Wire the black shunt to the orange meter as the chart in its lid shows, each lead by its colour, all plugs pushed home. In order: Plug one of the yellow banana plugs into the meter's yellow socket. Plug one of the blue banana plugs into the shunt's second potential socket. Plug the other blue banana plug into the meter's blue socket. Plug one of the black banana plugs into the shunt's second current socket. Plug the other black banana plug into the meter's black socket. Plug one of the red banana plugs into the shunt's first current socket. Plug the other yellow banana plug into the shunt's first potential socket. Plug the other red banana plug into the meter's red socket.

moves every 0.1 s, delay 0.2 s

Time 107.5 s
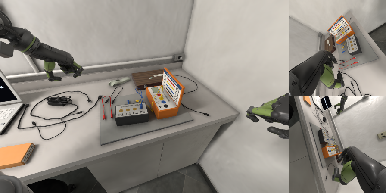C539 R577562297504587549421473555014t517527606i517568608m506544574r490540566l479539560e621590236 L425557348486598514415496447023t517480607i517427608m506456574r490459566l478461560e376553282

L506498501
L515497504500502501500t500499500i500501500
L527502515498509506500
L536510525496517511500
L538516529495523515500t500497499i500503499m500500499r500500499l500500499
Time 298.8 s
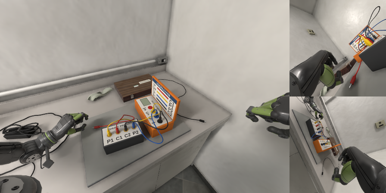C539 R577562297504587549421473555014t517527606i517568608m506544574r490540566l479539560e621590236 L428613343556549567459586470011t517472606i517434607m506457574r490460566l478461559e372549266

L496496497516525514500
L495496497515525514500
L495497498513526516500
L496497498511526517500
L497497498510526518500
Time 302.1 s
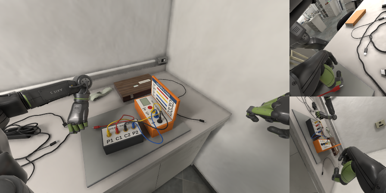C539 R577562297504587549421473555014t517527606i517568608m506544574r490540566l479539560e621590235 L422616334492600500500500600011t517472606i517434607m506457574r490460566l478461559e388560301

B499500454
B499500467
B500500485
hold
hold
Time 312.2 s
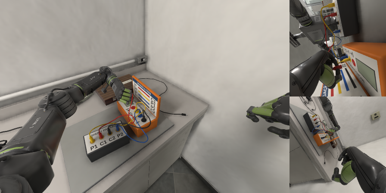C539 R576562297504587549421473555014t517527606i517568608m506544574r490540566l479539560e621590235 L486599367589545497501505600000t517465605i519444608m506455562r490458556l478458551e423571324

L500507498
L500501498
hold
hold
hold
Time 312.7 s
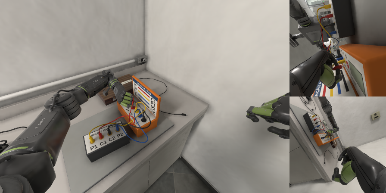C539 R576562297504587549421473555014t517527606i517568608m506544574r490540566l479539560e621590235 L487605367589546495502506600000t517465605i519444608m506455562r490458556l478458551e426573324

L499500499
L498501499
L498502499
L499502498
L500502498
L500501499
L500501499
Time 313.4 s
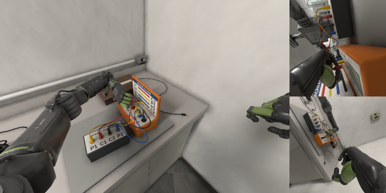C539 R576562297504587549421473555014t517527606i517568608m506544574r490540566l479539560e621590235 L486606367589546495502506600000t517465605i519444608m506455562r490458556l478458551e426573324

hold
hold
hold
hold
L500502499
L500503499
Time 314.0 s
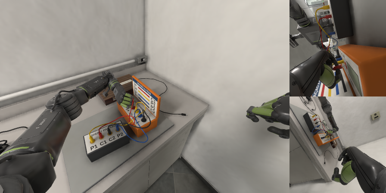C539 R576562297504587549421473555014t517527606i517568608m506544574r490540566l479539560e621590235 L486606367589546496502506600000t517465605i519444608m506455562r490458556l478458551e427573324

hold
hold
hold
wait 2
L499500499
L499498499
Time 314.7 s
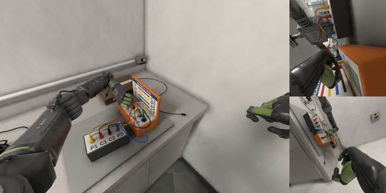C539 R576562297504587549421473555014t517527606i517568608m506544574r490540566l479539560e621590235 L486606367589546496502506600000t517465605i519444608m506455562r490458556l478458551e427574325

L499495499
L500494499
L500495498
L500497498
hold
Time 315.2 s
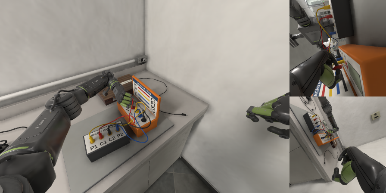C539 R576562297504587549421473555014t517527606i517568608m506544574r490540566l479539560e621590235 L486605367589546495502506600000t517465605i519444608m506455562r490458556l478458551e427573324

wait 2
L501500498
L502501497
L502501497
L500501498
L499502498
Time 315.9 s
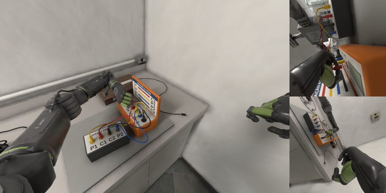C539 R576562297504587549421473555014t517527606i517568608m506544574r490540566l479539560e621590235 L487605367589546496502506600000t517465605i519444608m506455562r490458556l478458551e426573324

L500502498
L500501499
hold
hold
hold
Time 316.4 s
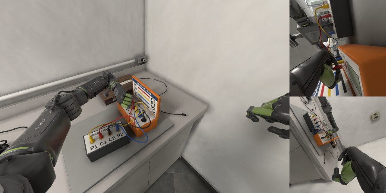C539 R576562297504587549421473555014t517527606i517568608m506544574r490540566l479539560e621590235 L487606367589546496502506600000t517465605i519444608m506455562r490458556l478458551e427574324

hold
L499501499
L499502498
L500502498
hold
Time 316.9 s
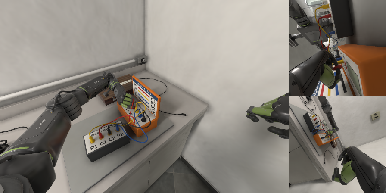C539 R576562297504587549421473555014t517527606i517568608m506544574r490540566l479539560e621590235 L487607367589546496502506600000t517465605i519444608m506455562r490458556l478458551e427574324

hold
L499500499
hold
hold
Lt503481489i504519487r500499500
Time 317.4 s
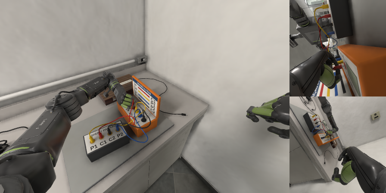C539 R576562297504587549421473555014t517527606i517568608m506544574r490540566l479539560e621590235 L487607367589546496502506600000t517465605i519444608m506455562r490458556l478458551e427574324

L500502499498500501500t504479487i505521485
L500503500496500501500t504478487
L500505500496500501500i505522485
L500506500497500501500
L499506500498500501500
L499506499
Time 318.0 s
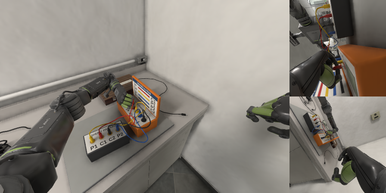C539 R576562297504587549421473555014t517527606i517568608m506544574r490540566l479539560e621590235 L487608367588547493502511599000t516464605i519444608m506455562r490457556l478458551e430574325

L500507499
L500509499
L500510499
L500511499
L500512500
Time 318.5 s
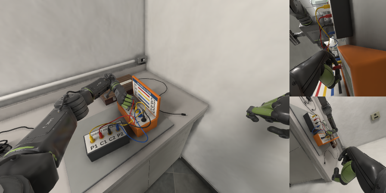C539 R576562297504587549421472555014t517527606i517568608m506544574r490540566l479539560e621590236 L487609368588547493502512599000t516464605i519444608m506455562r490457556l478458551e433575326

L500513500
hold
L500511499
hold
hold
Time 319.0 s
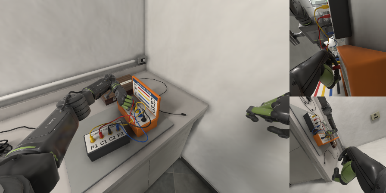C539 R577562298504587549421472555014t517527606i517568608m506544574r490540566l479539560e621590236 L487610368588547493502512599000t514463604i518443608m506455562r490457556l478458551e434575327

L500507499t507480489i505522485
L500504499t507481490i505521486
L500501500
L500498500t506482490i504520487
Lt505487494i503514491m500501503r500501502l500501501
L501499499t504497500i501503497m500502507r500502506l501501503
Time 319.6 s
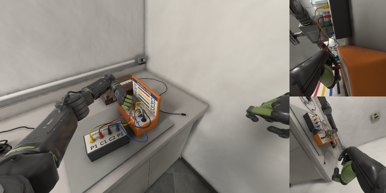C539 R577562298504587549421473555014t517527606i517568608m506544574r490540566l479539560e621590236 L487610368588548492502512599000t514463604i518443608m506455562r490457556l478458551e433575326

Lt503505503i499494499m500500508r500502505l501502507
Lt503507503i499493499m500500509r500501507l500501504
Lt502507502r500501506
Lt500503499m500501504r500500505l500500502
Lt500500499m500500503r500500503
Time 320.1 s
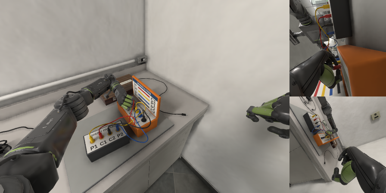C539 R576562297504587549421473555014t517527606i517568608m506544574r490540566l479539560e621590235 L487610367588548493502513599005t517468607i518438607m506456570r490459562l479460556e432575325

L502498498i500501500m500500503
L501493498m500499503l500500501
L501487498m499499503
L500484498
L499485499r500500499l501501501
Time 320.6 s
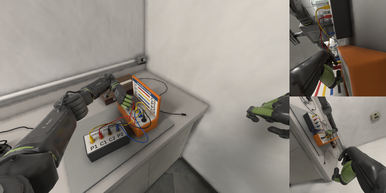C539 R576562297504587549421473555014t517527606i517568608m506544574r490540566l479539560e621589235 L487610367588548493502513599008t518470607i518436607m506457574r490460567l478460558e432574325

L498490499
Lm500500499
hold
Lt499495500i500505500
hold
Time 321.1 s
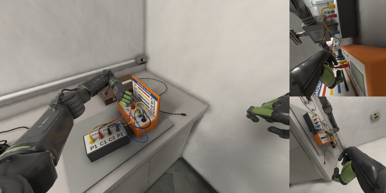C539 R576562297504587549421473555014t517527606i517568608m506544574r490540566l479539560e621590235 L486604367588547493502512599008t518470607i518437607m506456575r490460567l479461560e430572325

Lt500496500
L500499498t500498500i500505500
hold
Lt500498500i501505500
Lt500498500i501505500
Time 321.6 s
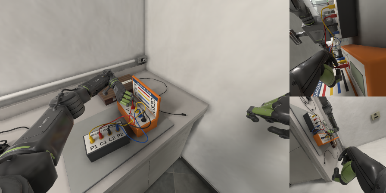C539 R576562297504587549421473555014t517527606i517568608m506544574r490540566l479539560e621590235 L486604367588547492502512599000t517465607i518442608m506457574r490460567l479461560e430572325

Lt500497500i500501500
hold
Lt501494496i501508495m500500499r500500498l500500499
Lt502488492i503515491m501500497r500500497l500500498
Lt503483488i505520487r500500497l501500497
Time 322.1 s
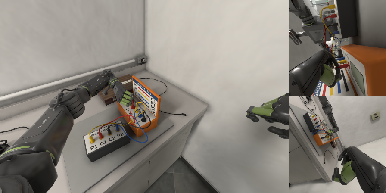C539 R576562297504587549421473555014t517527606i517568608m506544574r490540566l479539560e621590235 L486604367588547493502512599000t517462607i519444609m506456575r490460567l479461560e429572325

Lm500500497r500500497
Lt503484489i504516489m500500497r500500497l501499497
Lt502488493i503512493m500500497r500500497
Lt501492495i502509495m500500497r500500497l500500498
Lm500500497r500500497l500500498
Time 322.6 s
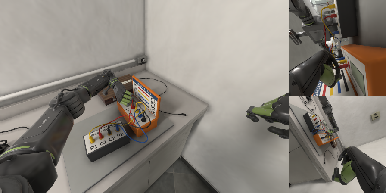C539 R576562297504587549421473555014t517527606i517568608m506544574r490540566l479539560e621590235 L486604367588547493502512599000t517462606i519447607m506457570r490460562l479461556e429572325

Lt502489493i503512493m500500497l500500498
L500501499t502487492i503513492m500500497r500499497l500499498
L499503499t502485491i503515490m500500497
L499504499t503483490i504516489m500499498l500499499
L499506499t503482488i504518487m500499498r499499499l500499499
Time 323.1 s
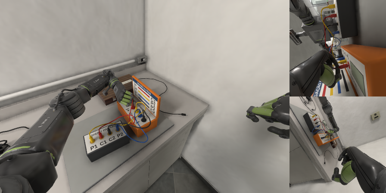C539 R576562297504587549421473555014t517527606i517568608m506544574r490540566l479539560e621590235 L486604367588547493502512599000t517462606i519447608m507456565r491460558l479460552e430573326

L499507499t504482488m500499499
L499508499r499499499l500499499
L499510499r500498499
L498511499
L498513499
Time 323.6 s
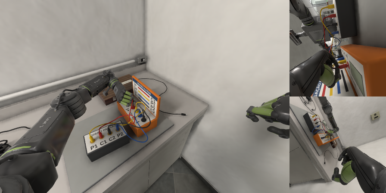C539 R576562297504587549421472555014t517527606i517568608m506544574r490540566l479539560e621590236 L486604368588547493502512599000t516461606i519447608m507455563r490458556l478458551e430573326

L498511500
L498512499
L498514499
L497516500
L497517500
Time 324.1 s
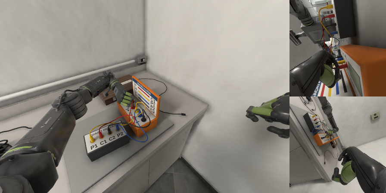C539 R576562298504587549421472555014t517527606i517568608m506544574r490540566l479539560e621590236 L486605368588546493502511599000t516461605i519447607m507455563r490457556l478458551e431573327

L497519500
L497521500
L498501502500500500500
L498501501499500501500
hold
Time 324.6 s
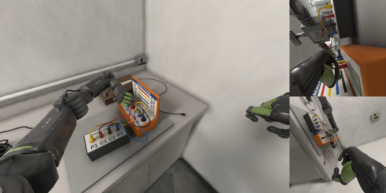C539 R576562298504587549421472555014t517527606i517568608m506544574r490540566l479539560e621590237 L486606369588546493502511599000t516461605i519447607m507455563r490457556l478458551e432574328

hold
hold
hold
L499499500
hold
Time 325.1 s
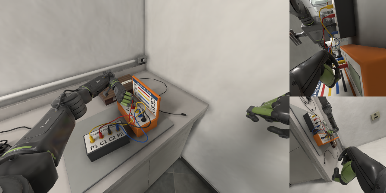C539 R576562297504587549421472555014t517527606i517568608m506544574r490540566l479539560e621590236 L486605368588546493502512599000t516461605i519447607m507455563r490457556l478458551e431573326

hold
hold
L499499499
hold
hold
hold
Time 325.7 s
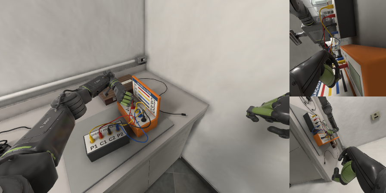C539 R576562297504587549421473555014t517527606i517568608m506544574r490540566l479539560e621590235 L486605367588547493502512599000t516461606i519447607m507455563r490457556l478458551e430573326

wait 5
Lt504484490i504517489l500500501
Lt503492495i502508494m500501504r500501503l500500502
Lt501504500i499494499m500501509r500501504l501503504
Lt501510501i498487500m500501506r500502508l501503507
Lt501512502i498487501r500501504
L500498498m500500502
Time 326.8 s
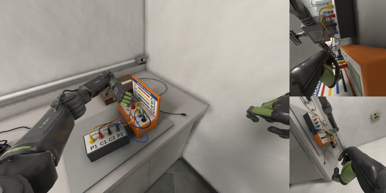C539 R576562297504587549421473555014t517527606i517568608m506544574r490540566l479539560e621590235 L486605367588547493502512599000t517463605i519444607m507457569r490458559l479460554e430573325

Lt500503500i500498500m499500504r500500502l500500502
hold
L498499498t500499499i500501500
L493499498500498501500m500500501r500500502
L486498498500497501500
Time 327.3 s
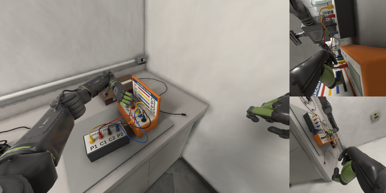C539 R576562297504587549421473555014t517527606i517568608m506544574r490540566l479539560e621590235 L486605367588546493502512599012t517473607i517434608m506457573r490459564l479461559e430573325

L479495498500496501500r500501501
L475492498500494500500
L472489497500492500500
L470485495499491502500
L468479492499488504500
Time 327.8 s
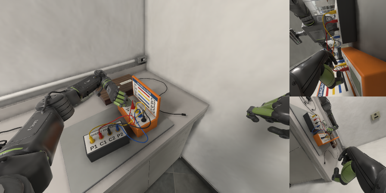C539 R576562297504587549421473555014t517527606i517568608m506544574r490540566l479539560e621590235 L476603367588548500493512599012t518472606i517434608m506457574r490460566l479461559e420573322

L467473490499486504500
L466469488499485505500
L467467488498484506500
L467467489498484506500
L470470490499485506500
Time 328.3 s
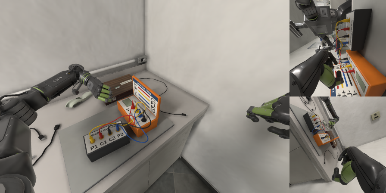C539 R576562297504587549421473555014t517527606i517568608m506544574r490540566l479539560e621590235 L458590364581555520468513594012t518472606i517434608m506457574r490460566l479461559e397567309

L477476491499488505500
L485483494499492503500
L494492497
hold
L501499499
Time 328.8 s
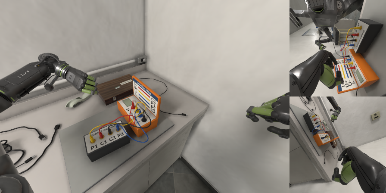C539 R577562297504587549421473555014t517527606i517568608m506544574r490540566l479539560e622590236 L445578360570562536447511584012t518472606i517434608m506457574r490460566l479461559e384559296

hold
hold
hold
hold
hold
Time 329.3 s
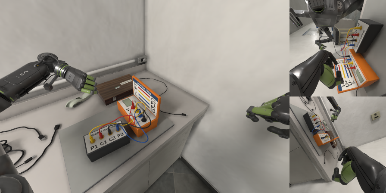C539 R576562297504587549421473555014t517527606i517568608m506544574r490540566l479539560e621590235 L445578360570562535447512584012t518472606i517434608m506457574r490460566l479461559e384559295

hold
hold
hold
hold
hold
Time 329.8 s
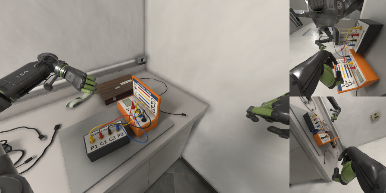C539 R577562297504587549421473555014t517527606i517568608m506544574r490540566l479539560e621590235 L445578360570562535447512584012t518472606i517434608m506457574r490460566l479461559e384559295

hold
hold
hold
hold
hold
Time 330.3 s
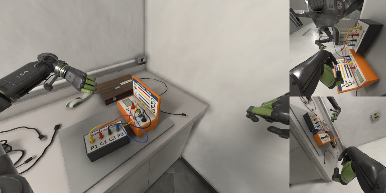C539 R577562297504587549421473555014t517527606i517568608m506544574r490540566l479539560e621590235 L445578360570562535447512584012t518472606i517434608m506457574r490460566l479461559e384559295

done
